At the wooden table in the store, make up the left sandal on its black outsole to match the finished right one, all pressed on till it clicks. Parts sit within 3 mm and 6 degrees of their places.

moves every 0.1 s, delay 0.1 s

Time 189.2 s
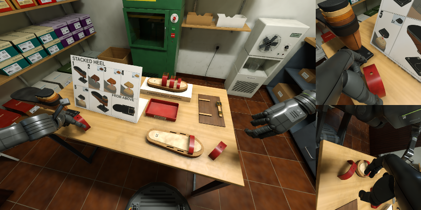C548 R588594307473591532423500436039t515520625i524573625m506574625r490540566l479539560e638551237 L397625333524591535580501441066t515508624i515398625m506456574r490460566l479461559e363557239 E500546

hold
L500500501499500500500
hold
hold
hold
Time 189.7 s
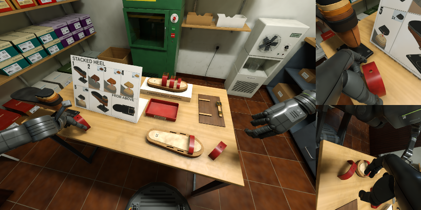C548 R588594307473591532423500436039t515520625i524573625m506574625r490540566l479539560e638551237 L396626333524591534580501441066t515508624i515398625m506456574r490460566l479461559e363558240 E500546

Lt500493500i500507500
Lt500489500i500513500
Lt500488497i500513496
Lt500490492i500508494
Lt500495497i500504497
Lt500493503i500509503m500500499r500500499
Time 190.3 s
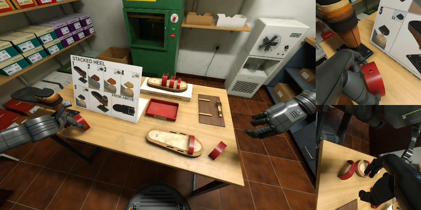C548 R588594307473591532423500436039t515520625i524573625m506574625r490540566l479539560e638551237 L396626333524591534580501441048t515496620i515409621m506456574r490460566l479461559e363558240 E500546

Lt500488505i501517504m500500497r500500497l500500497
Lt501481503i502521502
L500498500t501479501m500500497r500500497
L500496500t501478499i501518498m500500497r500500497l501499498
L500493501m500500497l501499498
